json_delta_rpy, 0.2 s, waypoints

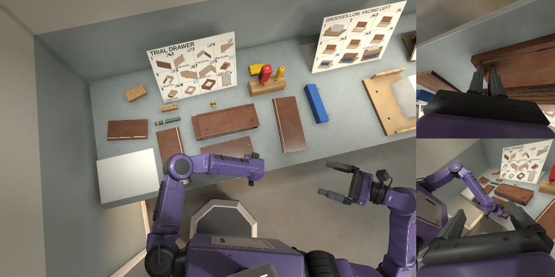R 358 -268 1232, 29 88 -39, 90 -38 -20, 94. L 475 -83 858, 40 -9 -91, 22 97 0, 16. Base. Camera 274 109 2008, 24 3 -97, 7 -100 -1

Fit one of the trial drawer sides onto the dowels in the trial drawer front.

{"right": {"position": {"x": -0.3, "y": 0.3, "z": 0.1}}, "left": {"position": {"x": 0.2, "y": 6.6, "z": 22.3}, "rotation": {"roll": 0.0, "pitch": 0.8, "yaw": 3.8}}}
